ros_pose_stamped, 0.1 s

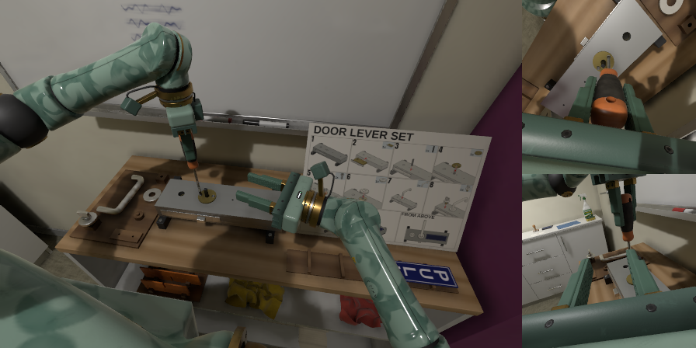R 436 -129 223, 25 97 -1, 97 -25 3, 44. L 518 26 237, -2 0 -100, 87 49 -2, 32. Base. Camera 105 -202 584, 72 10 -69, 15 -99 1
right_pose: {position: {x: 0.4359, y: -0.1289, z: 0.2225}, orientation: {x: -0.553, y: -0.443, z: -0.563, w: 0.424}}
right_gripper: {position: 0.0435}
left_pose: {position: {x: 0.5182, y: 0.0265, z: 0.2367}, orientation: {x: -0.503, y: -0.864, z: 0.006, w: 0.006}}
left_gripper: {position: 0.0322}
base: {forward: 0.0000, left: 0.0000, turn_left: 0.000}

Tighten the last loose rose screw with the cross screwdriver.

right_pose: {position: {x: 0.4359, y: -0.1290, z: 0.2230}, orientation: {x: -0.554, y: -0.443, z: -0.564, w: 0.424}}
left_pose: {position: {x: 0.5180, y: 0.0259, z: 0.2391}, orientation: {x: -0.639, y: -0.769, z: 0.008, w: 0.010}}
left_gripper: {position: 0.0000}
